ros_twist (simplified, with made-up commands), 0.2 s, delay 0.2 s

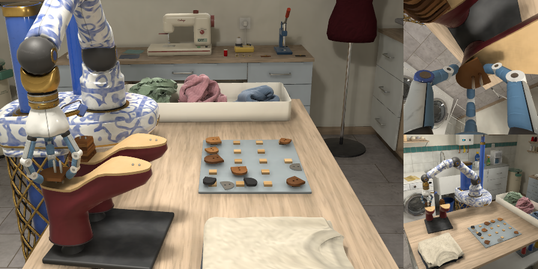R 72 -549 207, -1 1 -100, 37 -93 -1, 53, tips 0 -34 146, 30 18 146, -30 18 146. Base. Camera 424 -1460 637, -3 93 -36, 100 3 -2

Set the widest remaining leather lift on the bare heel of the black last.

twist: {linear: {x: 0.000, y: 0.000, z: -0.005}, angular: {x: 0.00, y: 0.00, z: 0.00}}
gripper: {position: 0.056}
thumb: {thumb_x: 0.000, thumb_y: -0.038, thumb_z: 0.010}
index: {index_x: 0.047, index_y: 0.028, index_z: 0.013}
middle: {middle_x: -0.046, middle_y: 0.028, middle_z: 0.013}
cmd_vel: {linear: {x: 0.000, y: 0.000}, angular: {z: 0.00}}
